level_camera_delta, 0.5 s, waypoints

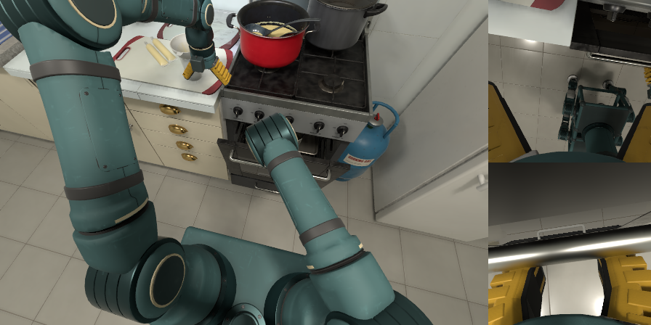R 201 850 424, 17 73 66, 97 0 -24, 47. L -115 467 575, 0 100 0, 97 0 -24, 87. Camera 1476, 0 86 50, 100 0 0

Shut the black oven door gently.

R515481566509500498498 L500500500500500500501
